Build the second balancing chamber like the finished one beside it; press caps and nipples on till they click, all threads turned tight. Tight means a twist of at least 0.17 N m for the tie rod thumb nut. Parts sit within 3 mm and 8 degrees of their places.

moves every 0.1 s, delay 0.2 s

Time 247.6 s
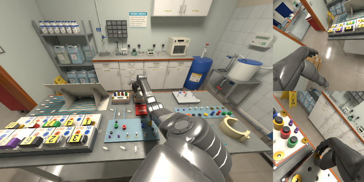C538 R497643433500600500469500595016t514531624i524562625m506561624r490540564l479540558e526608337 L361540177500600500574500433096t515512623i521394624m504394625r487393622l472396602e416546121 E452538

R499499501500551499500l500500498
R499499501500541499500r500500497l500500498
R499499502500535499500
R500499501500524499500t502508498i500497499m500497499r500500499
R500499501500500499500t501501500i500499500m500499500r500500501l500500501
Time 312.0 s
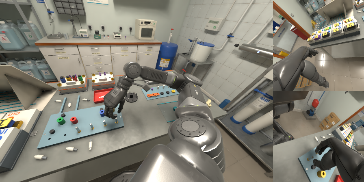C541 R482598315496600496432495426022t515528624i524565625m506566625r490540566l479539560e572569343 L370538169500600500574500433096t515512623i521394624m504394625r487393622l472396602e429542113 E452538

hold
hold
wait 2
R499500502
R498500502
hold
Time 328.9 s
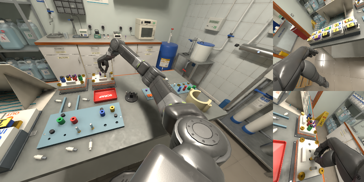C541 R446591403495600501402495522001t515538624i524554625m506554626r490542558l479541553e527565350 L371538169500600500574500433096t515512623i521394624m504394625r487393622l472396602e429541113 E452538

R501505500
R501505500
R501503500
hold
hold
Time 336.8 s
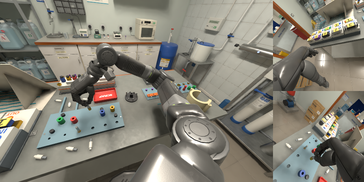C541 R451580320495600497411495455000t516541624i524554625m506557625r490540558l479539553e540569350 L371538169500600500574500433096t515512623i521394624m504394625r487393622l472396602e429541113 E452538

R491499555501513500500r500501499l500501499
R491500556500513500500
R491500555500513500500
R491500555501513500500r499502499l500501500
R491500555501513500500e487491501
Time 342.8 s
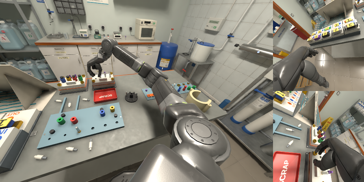C541 R439587379495600501401495510022t515529624i523565625m506565625r490540566l479539560e532568350 L370538169500600500574500433096t515512623i521394624m504394625r487393622l472396602e429542113 E452538

R501499446499491500500e508502500
R501500446499492500500
R501500445499492500500
R501500446499492500500
R501499446499492500500
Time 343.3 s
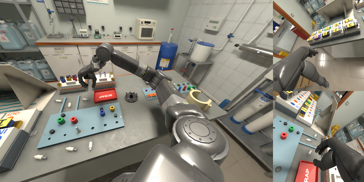C541 R439587351495600500400495496022t515529624i523565625m506565625r490540566l479539560e537570350 L371538169500600500574500433096t515512623i521394624m504394625r487393622l472396602e429542113 E452538

R501499446499491500500
R501500447500491500500
R502502447500491500500
R501505449499492500500
R501517456499493500500e486507497
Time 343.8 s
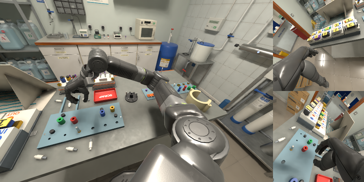C541 R439587322495600499402495480022t515529624i523565625m506565625r490540566l479539560e533572350 L371538169500600500574500433096t515512623i521394624m504394625r487393622l472396602e429542113 E452538

R501528465500495500500
R501531479500497500500
R501526492
R501516499
hold
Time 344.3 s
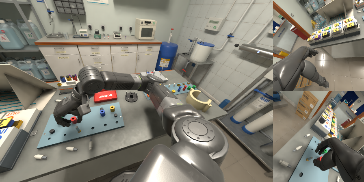C541 R439597301495600499405495470022t515529624i523565625m506565625r490540566l479539560e527576348 L371538169500600500574500433096t515512623i521394624m504394625r487393622l472396602e429541114 E452538

hold
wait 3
R500499502
hold
hold
hold
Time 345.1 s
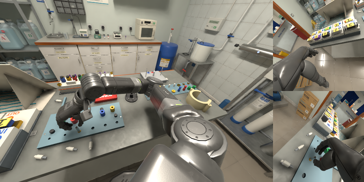C541 R439601300495600499405495470022t515529624i523565625m506565625r490540566l479539560e528579348 L371538169500600500574500433096t515512623i521394624m504394625r487393622l472396602e429541113 E452538

R501506501
R501512501t500502500i500498500m500497500
R501514501t500504500i500496500m500495500
R500511501m500495500
R500506501t500504500i500496500m500495500
Rt500503500i500496500m500495500
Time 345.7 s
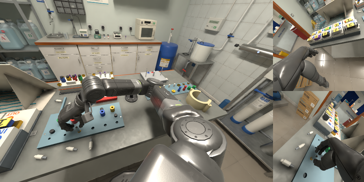C541 R439605301495600499405495470018t515530624i523564625m506563625r490540566l479539560e529581347 L371538169500600500574500433096t515512623i521394624m504394625r487393622l472396602e429541113 E452538

Rt500503500i500496500m500495500
Rt500503500i500495500m500494500
Rt500503500i500495500m500494500
Rt500504500i500495500
Rt500499500i500495500m500500499
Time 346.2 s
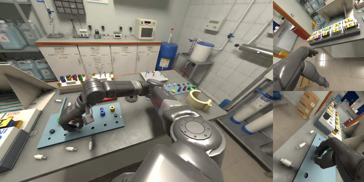C541 R439606301495600499405495470006t515535624i523557625m506555626r490540566l479539560e529581347 L371538169500600500574500433096t515512623i521394624m504394625r487393622l472396602e429541114 E452538

R501494500t500503499i500499499m500498498r500500499
R501484501t501508497i499498498m500495497r500500497l500501498
R500471503t501508498i499500499m500496499l501500497
R499459506i500498499r500500497l501500497
R499454514499501500500t499505498i500497499r500500497l501500498
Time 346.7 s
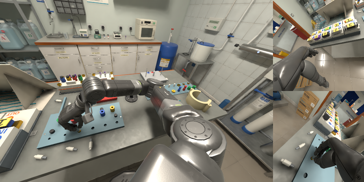C541 R439604301495600499405495470003t515536624i524554625m506552625r490540565l479539559e529580348 L371538169500600500574500433096t515512623i521394624m504394625r487393622l472396602e429541113 E452538

R498455525499503500500r500500497l500500498
R497462538500508500500r500500497l500500498
R496473547500513500500t499506499i499497499l500501498
R495485553500514500500r500501498
R494493556500514500500l500501498
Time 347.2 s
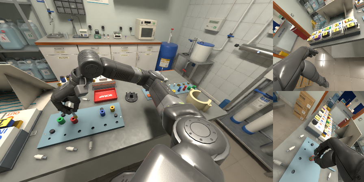C541 R438582311495600499403494475002t516537624i524554625m507552626r490540561l479539555e527569350 L371538169500600500574500433096t515512623i521394624m504394625r487393622l472396602e429541114 E452538

R494498556500513500500r500501498e509493502
R495499556500513500500t500507498i499496499m499496498r500501498l500501498e506494501
R495499556501513500500t500508497
R495500556501513500500t500509497i499495498m500495498r500501498
R494500557501513500500
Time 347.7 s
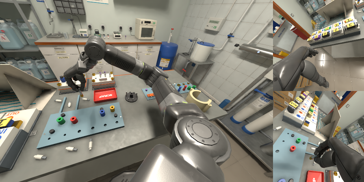C541 R435578339495600499400495500001t516537624i524555625m506552626r490541558l478541552e531566351 L371538169500600500574500433096t515512623i521394624m504394625r487393622l472396602e429541113 E452538

R494500556500513500500t500507498m500497499r499501499l500501499
R494500556500513500500
R495499556501513500500
R495499556501514501500
R494499556501513501500
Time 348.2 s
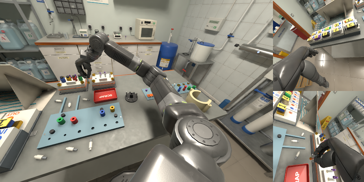C541 R432579368496600500403496523000t516538624i524554625m506550625r490543556l478542551e527564350 L371538169500600500574500433096t515512623i521394624m504394625r487393622l472396602e429542113 E452538

R494506550501512500500
R496519542501510500500
R498528527501506500500
R499529513501503500500e500510499
R500520503
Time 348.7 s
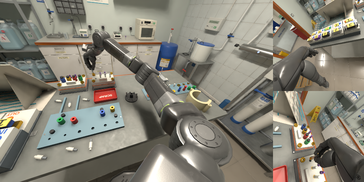C541 R430582395496600501410496544000t516538624i524554625m506550625r489543556l478542551e517561349 L371538169500600500574500433096t515512623i521394624m504394625r487393622l472396602e429542113 E452538

R501510500t499505499i499496499m500499500l501499500
Rr500500501l501499501
Rt499505498
Rr500500502l501499502
hold
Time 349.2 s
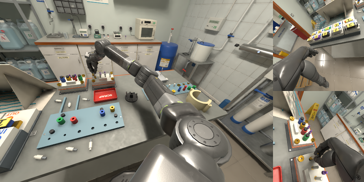C541 R429591398496600502411495546000t515538624i524555625m506551626r489543556l478542551e517564348 L371538169500600500574500433096t515512623i521394624m504394625r487393622l472396602e429541113 E452538

hold
hold
R502499499
hold
hold
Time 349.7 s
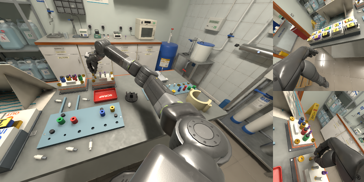C541 R429591398496600502411495546000t515538624i524554625m506551626r490542558l479541553e517564348 L371538169500600500574500433096t515512623i521394624m504394625r487393622l472396602e429541113 E452538

hold
R501500500503500501500
R502500500505500503500
R503500499506500503500
R503499499505500502500
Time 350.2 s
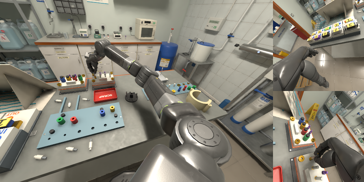C541 R429591398495600504411494546000t515538624i524554625m506551626r490542558l479541553e518565349 L371538169500600500574500433096t515512623i521394624m504394625r487393622l472396602e429541113 E452538

Rt501505499i498495499
hold
hold
hold
R500500499
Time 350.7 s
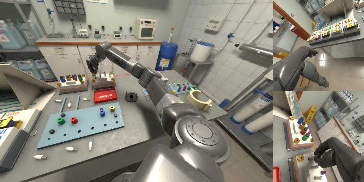C541 R430591398492599511412488545000t515537624i524554626m506551626r490542558l479541553e522567349 L371538169500600500574500433096t515512623i521394624m504394625r487393622l472396602e429541113 E452538

R500501498
R500502499
R501502500
R501503500
R501505500
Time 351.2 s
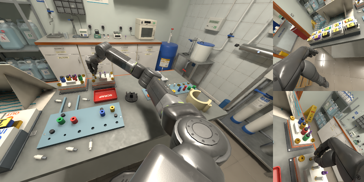C541 R429592397493599511412489545000t515537624i524554626m506550626r490542558l479541553e522567349 L371538169500600500574500433096t515512623i521394624m504394625r487393622l472396602e429541113 E452538

hold
hold
hold
R501504500
R501509500t500504498i499496498m500500499
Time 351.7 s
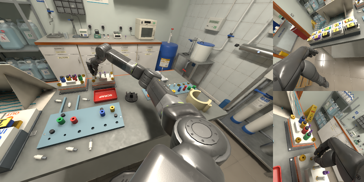C541 R430594397493599511412489545000t515537624i524554626m506550626r490542558l479541553e523568349 L371538169500600500574500433096t515512623i521394624m504394625r487393622l472396602e429541113 E452538

R501509500t500501500i500499500m500500499
Rt500499500i500501500m500501500
Rt500498500i500501500
Rt500498500i499502500m500502501
Rt500497500i499502500m500503500
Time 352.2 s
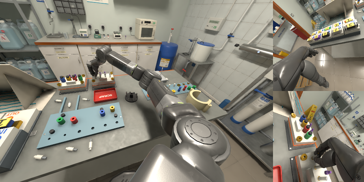C541 R429596397492599511412488545002t515536624i524556626m506551625r490542558l479541553e523569349 L371538169500600500574500433096t515512623i521394624m504394625r487393622l472396602e429541113 E452538

Rt500494500i500507499m500508500r500499501l500500501
Rt500494500i500508499m500514500r500500502
Rt500497500m500514500r500500502l500499502
Ri500502500m500506500r500500502
Rt500501500i500499500m500499500r500500502l500500502
